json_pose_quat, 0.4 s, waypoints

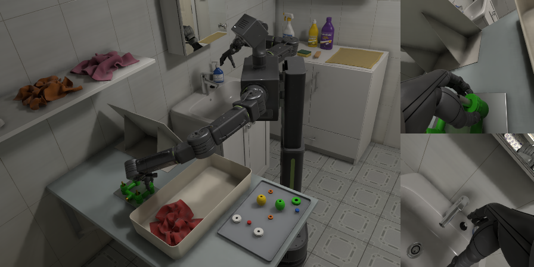R 273 -536 207, 0 0 -100, 90 -43 0, 81, tips 13 -10 103, 18 89 104, 3 90 105, -11 90 102, -24 88 86. L 530 426 53, -1 0 -100, -16 99 0, 30, tips 13 -17 105, 20 -59 105, 5 -60 105, -9 -36 47, -18 -35 43. Base. Camera -4 1449 1038, 21 -81 -55, -98 -18 -11
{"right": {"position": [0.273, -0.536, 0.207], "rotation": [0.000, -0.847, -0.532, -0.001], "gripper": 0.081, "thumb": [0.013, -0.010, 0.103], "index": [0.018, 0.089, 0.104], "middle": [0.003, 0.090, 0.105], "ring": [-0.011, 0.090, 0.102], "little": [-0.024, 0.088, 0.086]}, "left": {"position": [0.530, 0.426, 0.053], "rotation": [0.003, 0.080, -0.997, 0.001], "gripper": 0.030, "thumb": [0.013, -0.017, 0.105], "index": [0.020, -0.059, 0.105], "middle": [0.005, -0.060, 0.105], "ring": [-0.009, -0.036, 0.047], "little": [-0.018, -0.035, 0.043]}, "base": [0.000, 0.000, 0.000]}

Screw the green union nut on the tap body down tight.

{"left": {"position": [0.531, 0.426, 0.054], "rotation": [0.000, 0.154, -0.988, -0.001], "thumb": [0.013, -0.016, 0.104], "index": [0.021, -0.060, 0.105], "ring": [-0.009, -0.035, 0.047]}}
